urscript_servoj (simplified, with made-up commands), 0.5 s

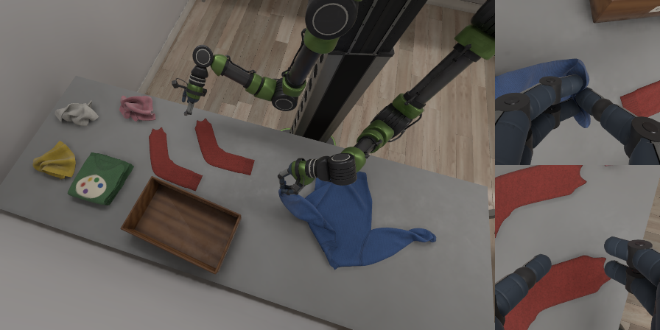R joints 101 2 114 47 -100 78, 93 -689 991, 5 -47 -88, -99 -11 0, 46, tips 0 -32 146, 12 31 147, -12 31 146. L joints -46 21 92 44 -80 99, 439 -278 1016, 24 -36 -90, -58 -80 17, 0, tips 0 7 145, 12 -4 146, -12 -4 146. Torso joints 699. Base. Camera 653 -410 1835, -34 -1 -94, -4 100 1
right: servoj([1.7587, 0.0431, 1.9980, 0.8181, -1.7379, 1.3629])
right: rq_move(162)
right: set_thumb([0.000, -0.032, 0.146])
right: set_index([0.012, 0.031, 0.147])
right: set_middle([-0.012, 0.031, 0.146])
left: servoj([-0.8064, 0.3674, 1.6138, 0.7661, -1.3996, 1.7287])
left: rq_move(255)
left: set_thumb([0.000, 0.007, 0.145])
left: set_index([0.012, -0.004, 0.146])
left: set_middle([-0.012, -0.004, 0.146])
set_torso([0.699])
set_base([0.000, 0.000, 0.0000])

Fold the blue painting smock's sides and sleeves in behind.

right: set_thumb([0.000, -0.033, 0.145])
right: set_index([0.012, 0.032, 0.147])
left: servoj([-0.8237, 0.4674, 1.3326, 0.8525, -1.2617, 1.5652])
left: set_thumb([0.000, -0.018, 0.129])
left: set_index([0.012, 0.015, 0.136])
left: set_middle([-0.012, 0.016, 0.136])
set_base([0.000, 0.000, -0.0002])
